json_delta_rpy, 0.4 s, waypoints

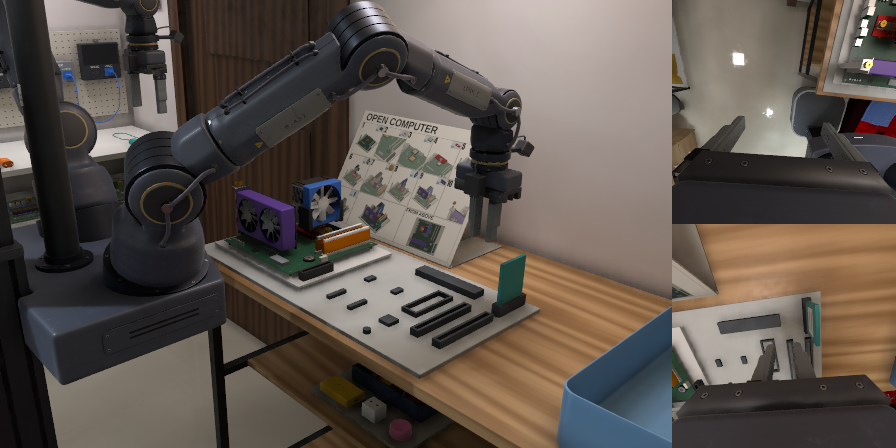R 571 -396 908, -1 0 -100, -7 -100 0, 26. L 315 347 1073, 0 0 -100, 0 -100 0, 110. Base. Camera -345 -1014 1315, 63 70 -34, 74 -67 0

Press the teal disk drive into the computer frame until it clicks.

{"right": {"position": {"x": 16.2, "y": -57.4, "z": -6.1}, "rotation": {"roll": -0.2, "pitch": -0.2, "yaw": 2.7}}, "left": {"position": {"x": 0.0, "y": 0.1, "z": 0.0}}, "base": {"forward": 0.1, "left": -0.2, "turn_left": 0.0}}
